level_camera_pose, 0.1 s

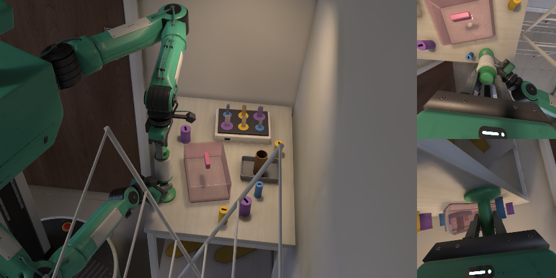R -107 1280 1030, 55 48 69, -78 0 62, 29. L -110 1103 1026, 0 100 0, -21 -1 -98, 41. Base. Camera 1334, 2 72 70, 100 -3 0
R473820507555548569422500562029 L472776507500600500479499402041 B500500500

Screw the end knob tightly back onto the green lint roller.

R473820507555548569422500563001 L472775507500600499526499403041
